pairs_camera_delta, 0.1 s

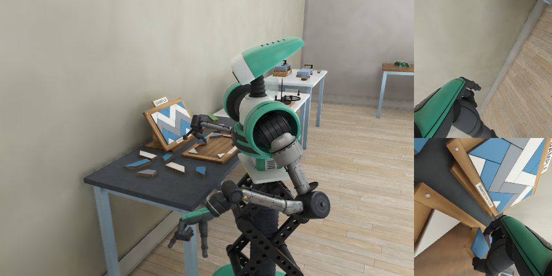R -28 11 1981, 53 59 60, -58 -26 77, 28, tips 14 17 124, 15 76 125, 6 45 63, -10 43 56, -22 42 51. L -60 339 990, -23 93 -29, 92 11 -37, 72, tips 15 12 123, 15 -105 124, 6 -43 74, -10 -40 66, -22 -39 60. Base. Camera 773, -3 -94 -35

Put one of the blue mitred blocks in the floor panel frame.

R: position x=+52 y=-12 z=+30 rotation rx=+0.2 ry=+7.0 rz=+2.6 grip=-15 thumb thumb_x=+1 thumb_y=+19 thumb_z=-4 index index_x=+2 index_y=-20 index_z=-4 middle middle_x=+0 middle_y=+0 middle_z=+0 ring ring_x=+0 ring_y=-1 ring_z=+0 little little_x=+1 little_y=+0 little_z=+0 | L: position x=+0 y=+0 z=+0 rotation rx=-0.1 ry=-0.1 rz=+0.0 grip=-1 thumb thumb_x=+0 thumb_y=+0 thumb_z=+0 index index_x=+0 index_y=+0 index_z=+1 middle middle_x=+0 middle_y=+0 middle_z=+0 ring ring_x=+0 ring_y=+0 ring_z=+0 little little_x=+0 little_y=+0 little_z=+0 | base forward=+0 left=+0 turn_left=+0.0
